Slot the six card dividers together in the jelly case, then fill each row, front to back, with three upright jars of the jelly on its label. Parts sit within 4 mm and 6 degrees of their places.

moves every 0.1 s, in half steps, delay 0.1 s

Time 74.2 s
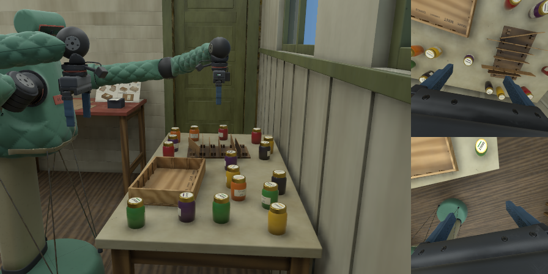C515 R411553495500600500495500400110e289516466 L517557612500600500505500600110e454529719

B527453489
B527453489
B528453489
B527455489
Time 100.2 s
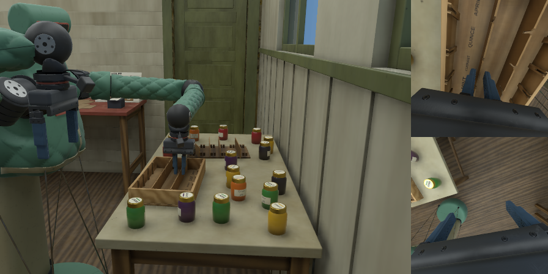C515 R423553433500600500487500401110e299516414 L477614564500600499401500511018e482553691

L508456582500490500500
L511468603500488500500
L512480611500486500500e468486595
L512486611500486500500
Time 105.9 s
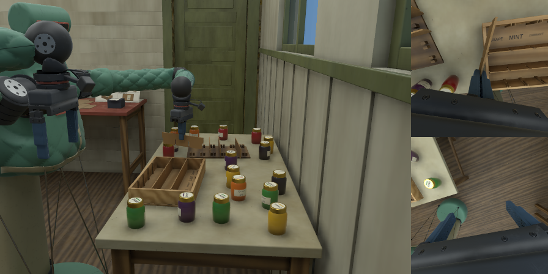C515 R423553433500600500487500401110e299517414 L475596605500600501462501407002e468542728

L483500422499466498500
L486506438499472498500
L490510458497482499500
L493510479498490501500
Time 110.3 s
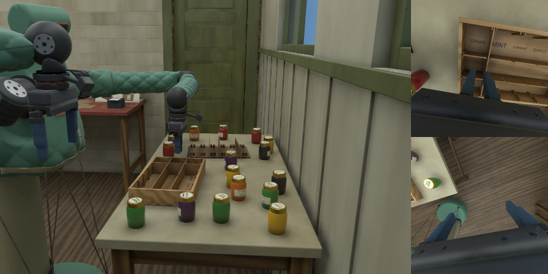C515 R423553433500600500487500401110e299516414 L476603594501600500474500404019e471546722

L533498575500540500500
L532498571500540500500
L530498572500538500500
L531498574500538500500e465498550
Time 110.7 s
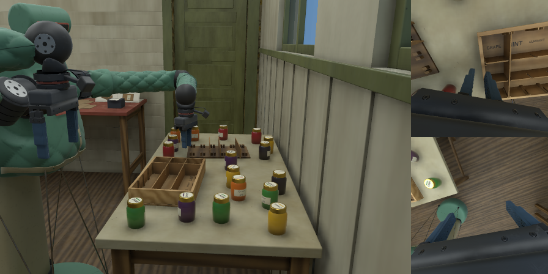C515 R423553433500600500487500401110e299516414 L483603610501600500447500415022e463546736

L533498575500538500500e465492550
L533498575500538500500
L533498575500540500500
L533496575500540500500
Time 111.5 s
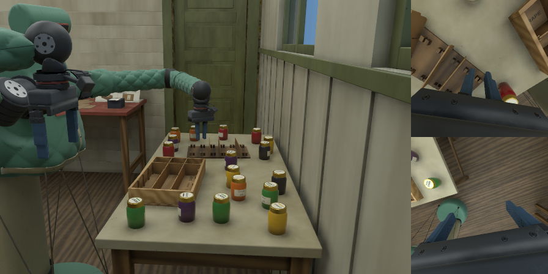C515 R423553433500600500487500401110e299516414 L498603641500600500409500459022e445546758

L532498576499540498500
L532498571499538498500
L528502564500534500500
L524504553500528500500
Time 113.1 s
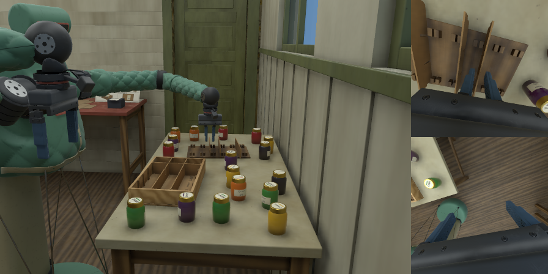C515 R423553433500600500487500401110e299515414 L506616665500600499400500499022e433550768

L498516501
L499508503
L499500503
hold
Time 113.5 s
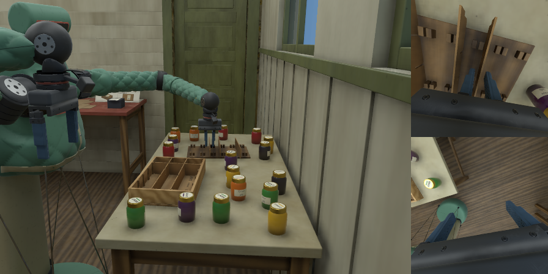C515 R423553433500600500487500401110e299515414 L506619665500600499400500499022e434550768

L498498501500500500478
hold
hold
hold
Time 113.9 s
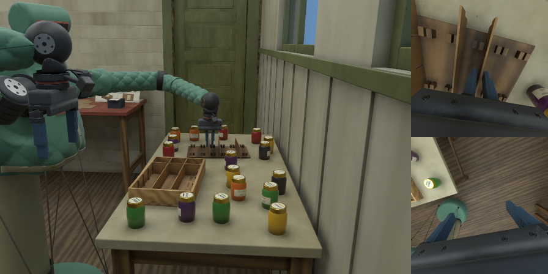C515 R423553433500600500487500401110e299515414 L506619665500600499400500499003e434550768

hold
hold
L497484503
L496466502
L496438495499498498500
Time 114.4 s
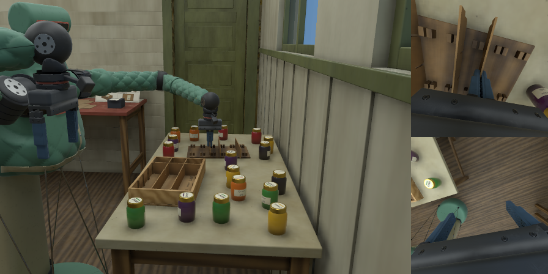C515 R423553433500600500487500401110e299515414 L506617665500600499400500499002e433549768

L493418484500492500500
L483420462500482500500e528472479
L474438437500472500500
L468464424500466500500
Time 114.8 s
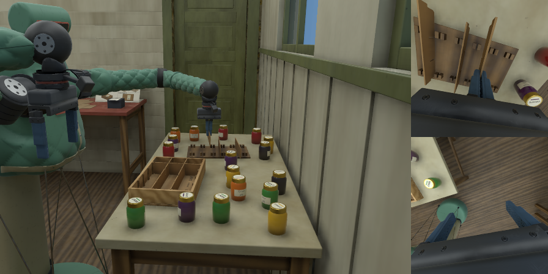C515 R423553433500600500487500401110e299516414 L504602659501600499401501490002e437544765

L467482416500462500500
L464498415500462500500
L465498417500462500500e555498443
L465498417500462500500e554496443
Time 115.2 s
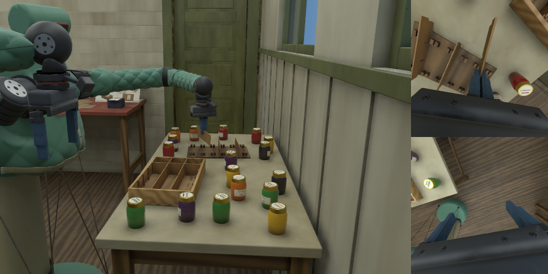C515 R423553433500600500487500401110e299516414 L497599640501600500407501462002e448544755

L465498417498462501500e554500439
L464498413498462501500e554500434
L464496415500464500500
L464500413500462500500
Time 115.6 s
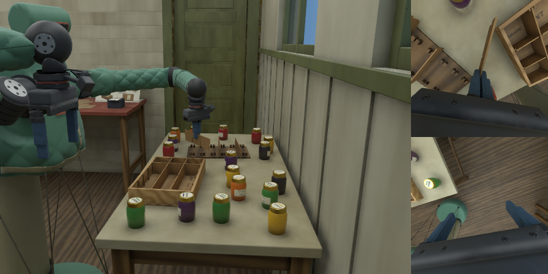C515 R423553433500600500487500401110e299516414 L489599621501600500422500437002e459543741

L467496416500462500500
L465496417500462500500
L463498418499462498500
L465498417497462499500e542500418
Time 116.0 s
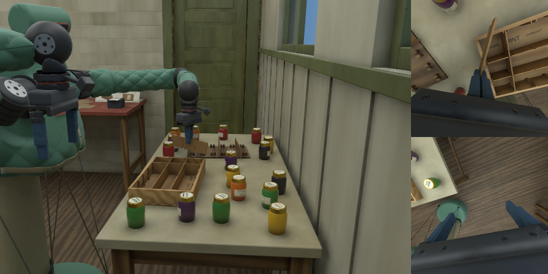C515 R423553433500600500487500401110e299516414 L482599602501600501443501418002e469543725

L465498417498462501500e541498414
L465496417500462500500
L466498419500464500500
L469498426500468500500
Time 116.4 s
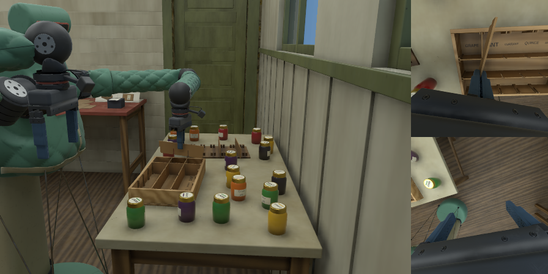C515 R423553433500600500487500401110e299516414 L475599583501600501469501405002e477543707

L476498441497474499500
L480496461497480499500
L488496477500488500500
hold
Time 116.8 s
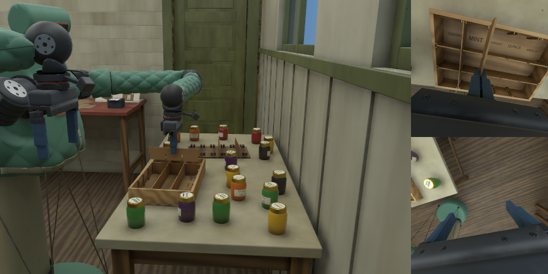C515 R423553433500600500487500401110e299516414 L470599572501600500487500401002e481543697

L497498499
hold
hold
L499508503498500496500
L499518503498500495500
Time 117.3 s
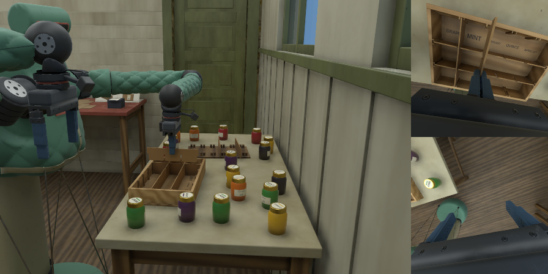C515 R423553433500600500487500401110e299516414 L470599570501600501488501401002e481543696

L499526503498500495500
L499528503
L498524501498500496500
L498520501500500496500e503504492
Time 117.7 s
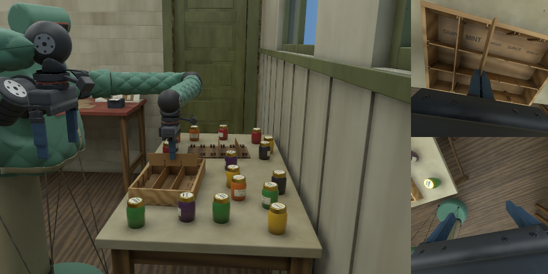C515 R423553433500600500487500401110e299516414 L470606571504600499488500401002e481547696

L499522503
L499524503
L499524503
L499520503
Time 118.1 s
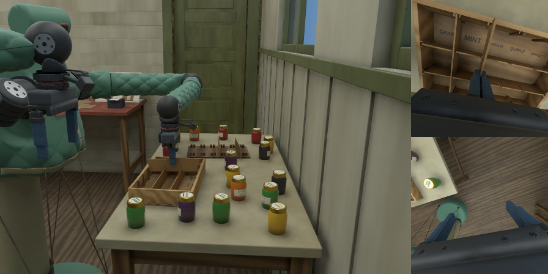C515 R423553433500600500487500401110e299516414 L470610570505600500488500401002e481547696

L496516502
L495514502499500503500
L496516502500500504500
L499518503501500506500
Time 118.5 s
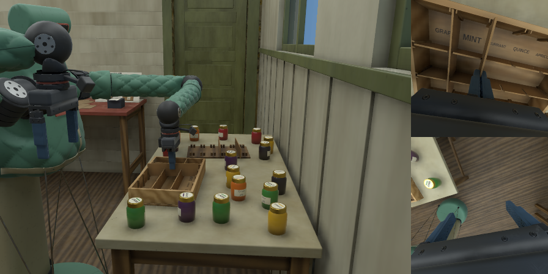C515 R423553433500600500487500401110e299516414 L470615571504600499488500401002e481551696

L499518503
L501518502499500503500
hold
L499500503
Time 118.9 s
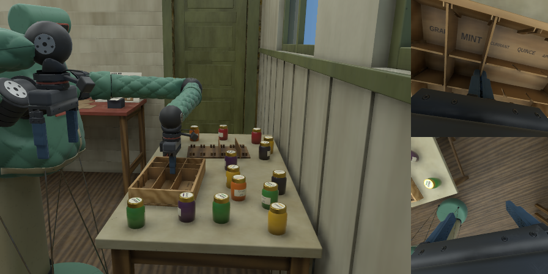C515 R423553433500600500487500401110e299516414 L470619571501600500488500401002e480554696

hold
hold
L498500501501500502516
hold
L499500503500500500500
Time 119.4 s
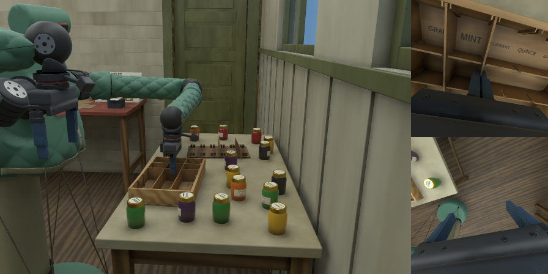C515 R423553433500600500487500401110e299516414 L470619570500600500488500401012e480554696

hold
hold
hold
L496482502
L498464501
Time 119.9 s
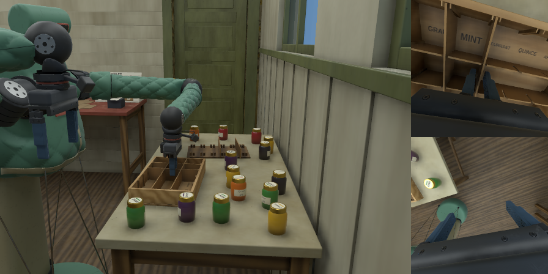C515 R423553433500600500487500401110e299516414 L470619571500600500488500401018e480553696

L500444504
L504438514500504500500
L515448535500514500500
L528470558500526500504e485480550
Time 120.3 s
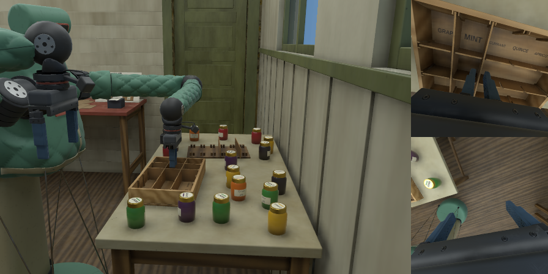C515 R423553433500600500487500401110e299516414 L471608572501600500485500401018e480547700

L538486575500532500500
L543494586500536500500
L544500590500540500500
L546498589500540500500
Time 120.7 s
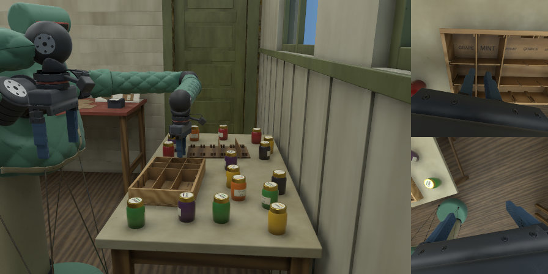C515 R423553433500600500487500401110e299515414 L480606589500600500461500408022e473546717

L545496587500538500500
L546496589500538500500e465498564
L545498587502538499500e466492561
L545498587502540499500
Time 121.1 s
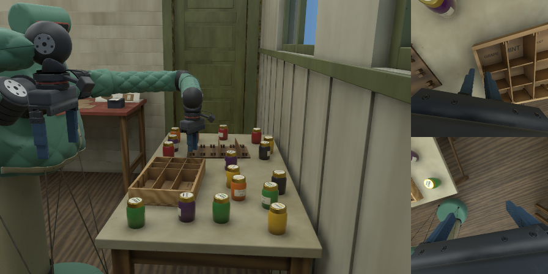C515 R423553433500600500487500401110e299516414 L490606607500600499436500423022e465545733

L546498589500540500500
L543496588500538500500
L544498590500540500500
L546498589500540500500e465500544
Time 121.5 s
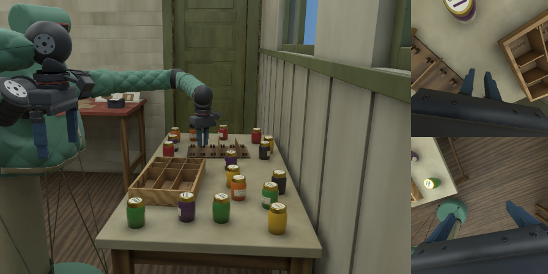C515 R423553433500600500487500401110e299516414 L499606624500600500418500442022e458545744

L546498589500538500500e466496541
L546498589499538498500e468496536
L546498589499540498500
L545496585500538500500
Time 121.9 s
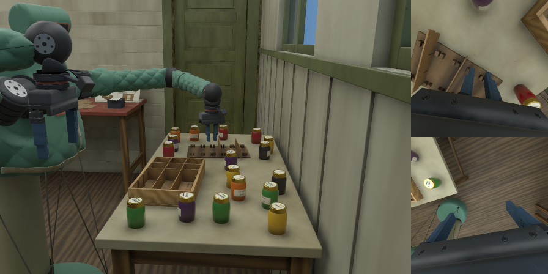C515 R423553433500600500487500401110e299516414 L511606646500600499404500473022e446544756

L538498575500532500500
L531498565502528499500
L520498544502520499500
L512498527499512498500
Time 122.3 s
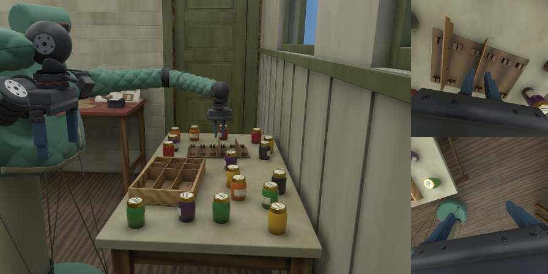C515 R423553433500600500487500401110e299516414 L519606661500600500400500496022e442545761

L507498515
hold
hold
hold
hold
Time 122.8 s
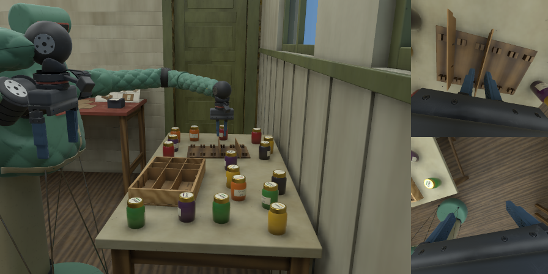C515 R423553433500600500487500401110e299516414 L520606663500600499400500499022e441545762

hold
L498498501
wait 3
L495508504
L492518508
L490530511
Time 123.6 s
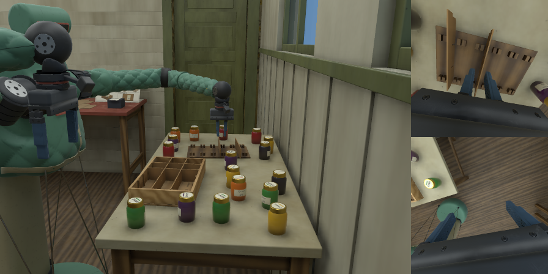C515 R423553433500600500487500401110e299516414 L520607663500600499400500499022e440546762

L488536512e500508500
Re515510493 L491542509
L495536504
L498528501
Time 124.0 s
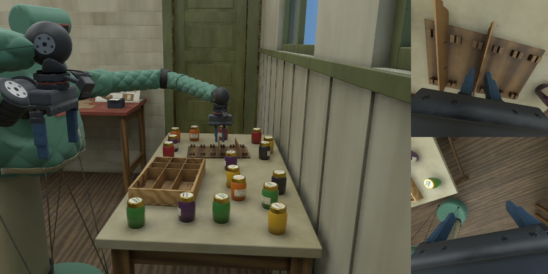C515 R423553433500600500487500401110e299515414 L518616665500600499400500499022e439547763

L498522501
hold
hold
L497498503500500500478
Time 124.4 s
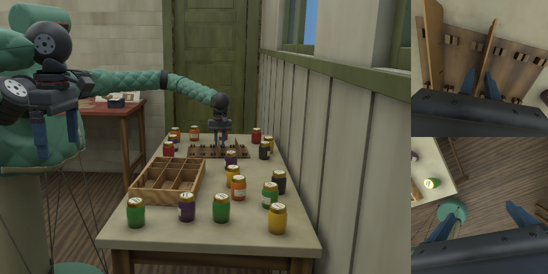C515 R423553433500600500487500401110e299516414 L518619664500600499400500499022e440548763

L497498503
hold
hold
hold
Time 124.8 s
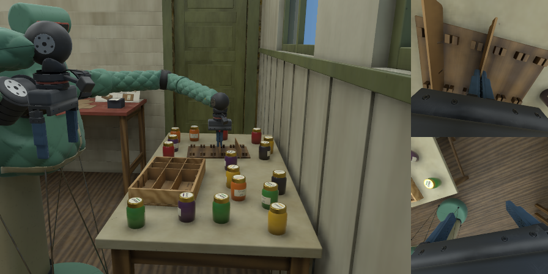C515 R423553433500600500487500401110e299516414 L518619665500600499400500499002e439548763

hold
L498482501
L498464501
L496438495500498500500
L490420483500494500500
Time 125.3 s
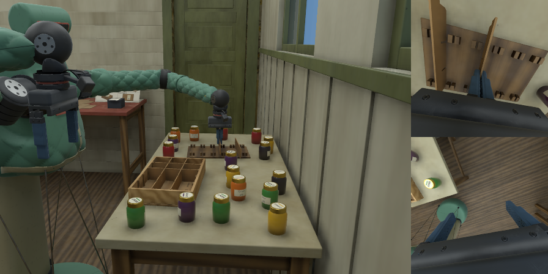C515 R423553433500600500487500401110e299515414 L518612664500600499400500499002e439546763

L479424457500484500500
L468442433500474500500
L460466415501468502500
L454486407501464502500
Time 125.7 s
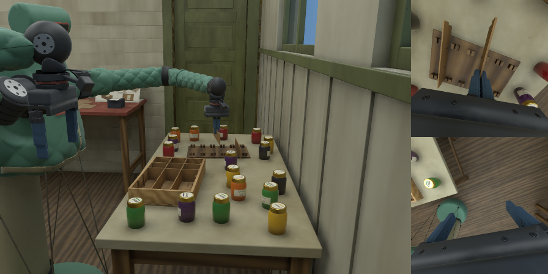C515 R423553433500600500487500401110e299516414 L512600650500600500402500481002e445543758

L452496401500462500500e551496447
L451498399499462498500e554498439
L452498401498462501500e554498434
L452498401498462501500
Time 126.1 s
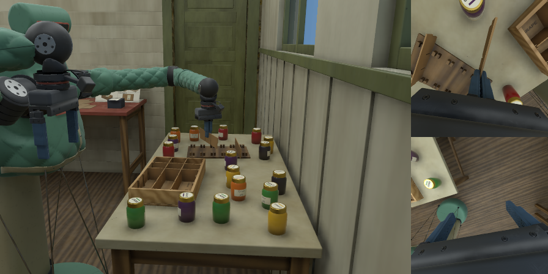C515 R423553433500600500487500401110e299516414 L502600628500600500411500454002e456542746

L453496398500462500500
L454500402500462500500
L451500399498460501500e552502416
L452498401497462499500e549496413
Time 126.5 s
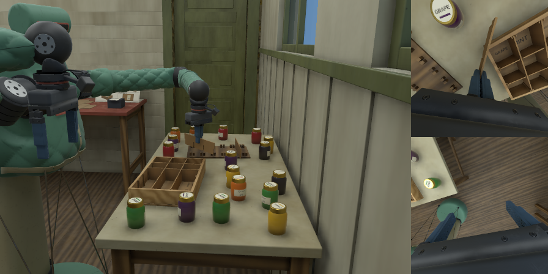C515 R423553433500600500487500401110e299516414 L491600606500600500429500430002e467541729

L452496401499462498500
L451496399500462500500
L451496399500460500500
L452498401500462500500
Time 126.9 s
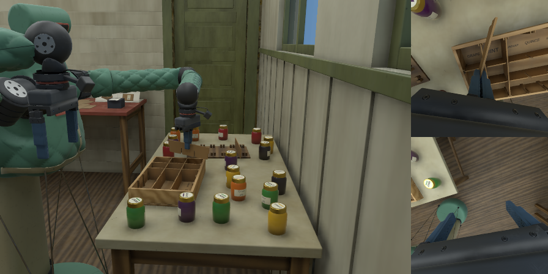C515 R423553433500600500487500401110e299516414 L481600583501600501452501412002e477541709

L452498403498462501500
L453498405498462501500e528498396
L459496413499466498500e523500400
L466496430499474498500e516500418
